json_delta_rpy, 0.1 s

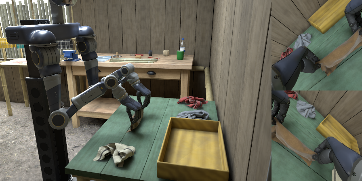R 466 -88 67, -6 5 -100, 99 14 -5, 0, tips 16 37 125, 21 51 126, 4 48 126, -13 47 121, -28 49 109. L 468 104 67, -6 -5 -100, -99 14 5, 0, tips 16 -39 125, 22 -52 126, 4 -49 126, -13 -47 122, -28 -49 109. Base. Camera 776 -1149 580, -26 92 -30, 97 26 -2

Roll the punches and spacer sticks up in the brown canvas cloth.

{"right": {"position": {"x": -2.5, "y": 0.3, "z": -0.8}}, "left": {"position": {"x": -3.5, "y": 0.0, "z": -0.9}}}
